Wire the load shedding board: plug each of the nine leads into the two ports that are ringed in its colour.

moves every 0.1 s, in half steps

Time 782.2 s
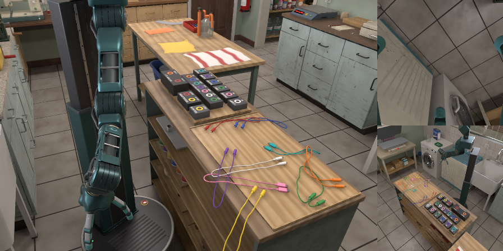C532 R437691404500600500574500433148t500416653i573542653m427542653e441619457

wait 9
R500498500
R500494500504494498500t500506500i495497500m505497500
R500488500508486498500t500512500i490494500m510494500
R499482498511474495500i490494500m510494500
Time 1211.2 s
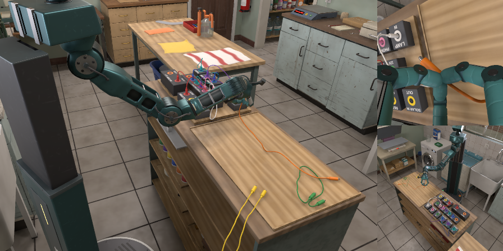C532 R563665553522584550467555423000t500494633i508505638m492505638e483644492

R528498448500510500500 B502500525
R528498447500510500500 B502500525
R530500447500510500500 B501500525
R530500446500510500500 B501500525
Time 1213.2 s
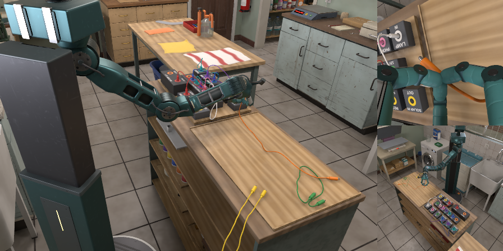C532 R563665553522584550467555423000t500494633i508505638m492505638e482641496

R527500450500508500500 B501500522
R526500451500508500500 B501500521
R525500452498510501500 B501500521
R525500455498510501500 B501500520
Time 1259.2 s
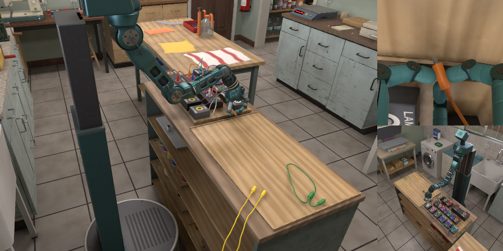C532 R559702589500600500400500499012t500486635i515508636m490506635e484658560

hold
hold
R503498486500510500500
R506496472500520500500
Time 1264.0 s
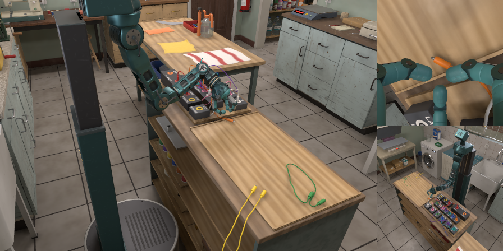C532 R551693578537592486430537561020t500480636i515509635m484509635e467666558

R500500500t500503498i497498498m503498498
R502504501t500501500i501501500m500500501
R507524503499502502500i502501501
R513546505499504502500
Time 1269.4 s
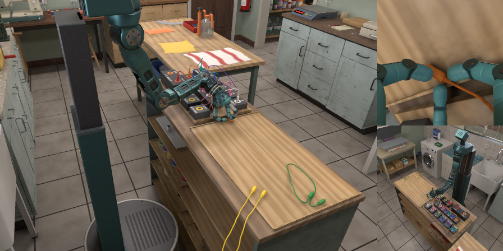C532 R553705578538591483433540562021t500481636i516509637m484509637e467666559

R500504500
hold
Rt500504500i497498500m503498500
Rt500502500i498499499m502499499
Rt500503499i496498498m503498498
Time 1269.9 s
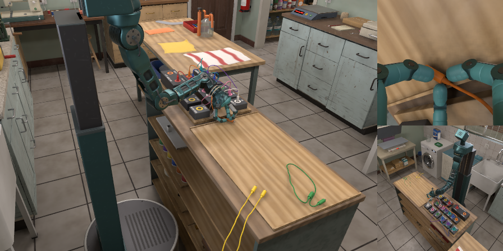C532 R553706579538591483433540562017t500483636i515509637m486508636e467666559

Rt500502499i496498498m503498498
hold
hold
Rm501499500
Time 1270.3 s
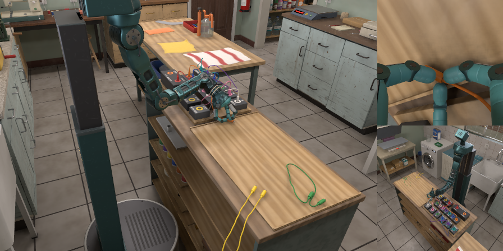C532 R553706578538591483432540562012t500485635i512507635m488507635e467666559

Rt500501500
hold
Rm502499500
Rt500501500i498499499
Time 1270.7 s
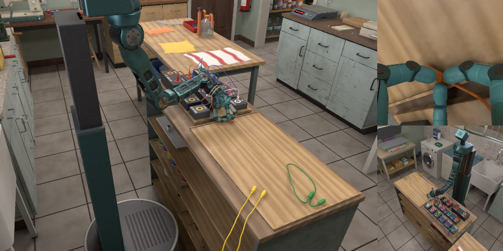C532 R553706579538591483433540562012t500485635i512507635m488507635e467666559

Rm502499499
R500502500t500501500
R501504498m502499499
R507504494
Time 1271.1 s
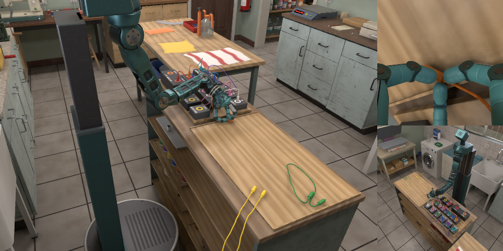C532 R553706578538591483433540562011t500486635i512507635m488507635e467666559

R511504487500502500500
R515504484500508500500
R515504482497512501500
R518504481495514502500
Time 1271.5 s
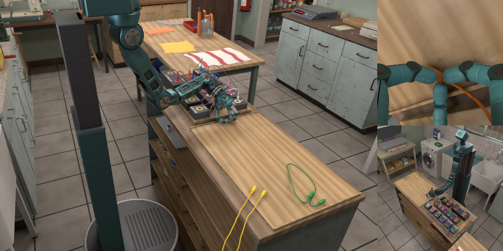C532 R556706576538591481436541565011t500486635i512507635m488507636e470665559

R517504483490514503500
R517506483484512507500
R515506484482510508500
R509506488487506506500
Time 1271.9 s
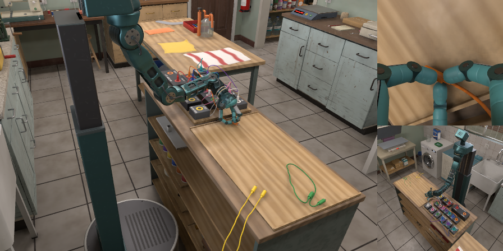C532 R559706572532589469440545566011t500487634i512507635m488507636e476661564

hold
hold
R501504498
R501502498t500500503i501501501m499500501
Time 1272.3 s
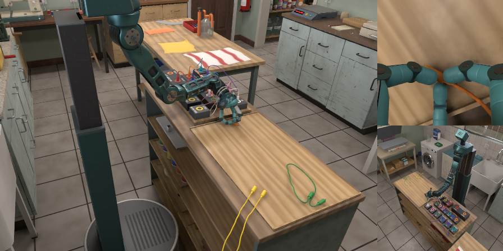C532 R559706572531589466440546566011t500487634i512507635m488507636e477660564

Rt500502503
hold
Rt500502502
Rt500503502
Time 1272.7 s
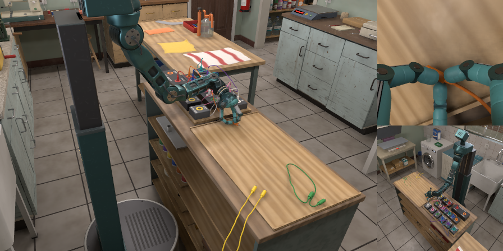C532 R559706572531589466440546566011t500489635i513507636m487508637e477660564

hold
Rt500503501
Rt500503501
Rt500504501
hold
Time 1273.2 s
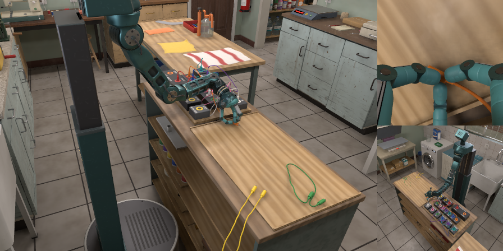C532 R560705571531589466440546566010t500491636i513508637m487508637e477660564

R498510499t500504501
Rt500500499i497498498m503498498
Rt500502497i495497496m506497496
Ri494497496
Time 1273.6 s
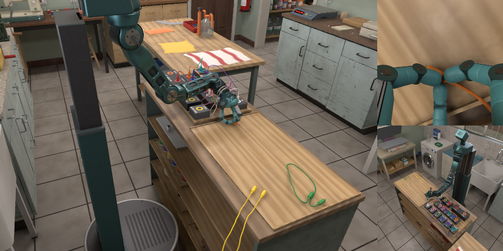C532 R559706572531589467440546566008t500493634i513507636m487507636e477660564

hold
R499504497
R499498497
R501492498
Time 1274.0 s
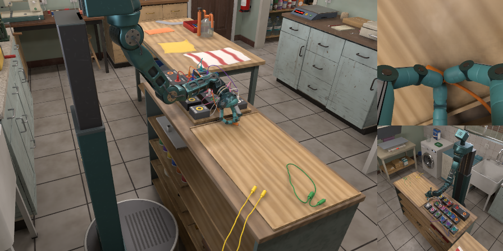C532 R559705571531589467440545566007t500494633i512507636m487507637e477661564

R500486500
R499478502t500500501
R497474503t500501501
R499468504i498499499m502499499
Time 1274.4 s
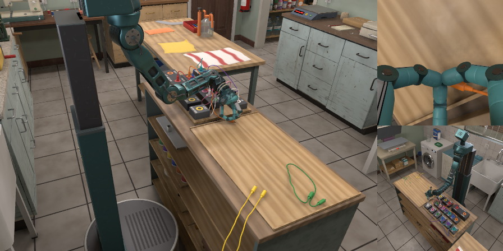C532 R559701572531589467440545566002t500494634i509505634m491505634e477660564

R497466503t500501503i498499503m502499503
R499478502t500501502m502499502
R500492500i498499502m503498502
Ri495497499m505497499
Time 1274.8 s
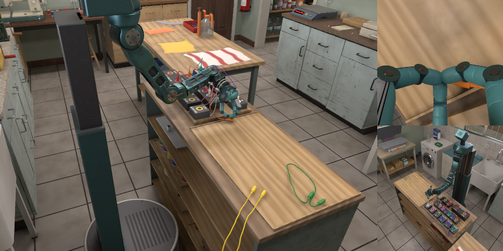C532 R559697572531589467440545566001t500494637i509505637m491505638e477660565

R500500500i498499498m502499498
Rt500503498i496498497m504498496
hold
R495498502503496499500
R479490511507486498500t500498499i500500498m500500498
